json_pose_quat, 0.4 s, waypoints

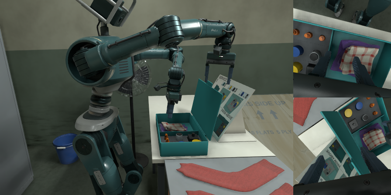R 543 -21 1135, -6 2 -100, -99 13 6, 81. L 330 25 951, -14 -4 -99, -19 98 -1, 50. Base. Camera 389 -893 1309, -18 94 -28, 98 18 -3
{"right": {"position": [0.543, -0.021, 1.135], "rotation": [0.014, 0.658, -0.753, -0.027], "gripper": 0.081}, "left": {"position": [0.330, 0.025, 0.951], "rotation": [0.072, 0.095, -0.993, 0.011], "gripper": 0.050}, "base": [0.000, 0.000, 0.000]}

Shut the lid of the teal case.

{"right": {"position": [0.535, -0.002, 1.141], "rotation": [0.004, 0.535, -0.845, -0.023], "gripper": 0.099}, "left": {"position": [0.330, 0.118, 0.979], "rotation": [0.047, 0.095, -0.994, 0.007]}}
